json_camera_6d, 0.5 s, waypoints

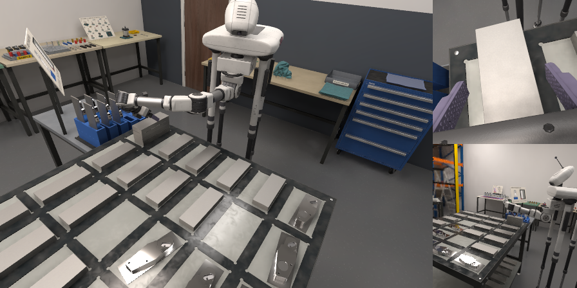R -377 -159 1367, 35 25 90, 83 37 -42, 96. Base. Camera 820, 6 -81 -58
{"arm": {"position": [-0.377, -0.159, 1.367], "rotation": [0.440, -0.895, 0.081, 0.827, 0.368, -0.425], "gripper": 0.096}, "base": [0.000, 0.000, 0.000]}

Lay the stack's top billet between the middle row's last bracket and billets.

{"arm": {"position": [-0.378, -0.132, 1.387], "rotation": [0.440, -0.894, 0.082, 0.827, 0.368, -0.425], "gripper": 0.096}, "base": [0.000, 0.000, 0.000]}
